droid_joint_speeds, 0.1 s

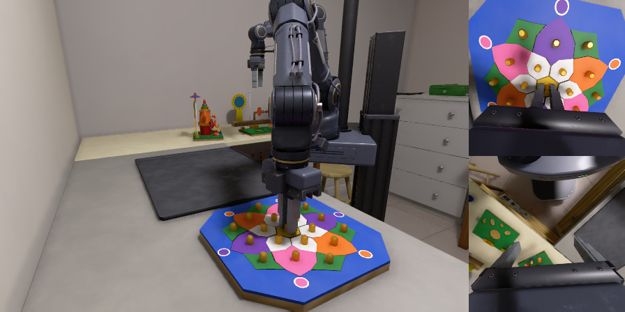R joints -30 10 4 107 -18 75 40, 342 -90 281, 0 0 -100, 0 100 0, 110. L joints 68 36 -28 77 20 51 -49, 100 711 35, 0 0 -100, -75 66 0, 11. Torso joints 511. Base. Camera 56 1183 304, 29 -92 -27, -95 -30 -2

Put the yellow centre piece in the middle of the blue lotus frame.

[0.00, 0.00, 0.00, 0.00, 0.00, 0.00, 0.00, 0.00, 0.00, 0.00, 0.00, 0.00, 0.00, 0.00, 0.00, 0.74, 0.000, 0.000, 0.000, 0.00]
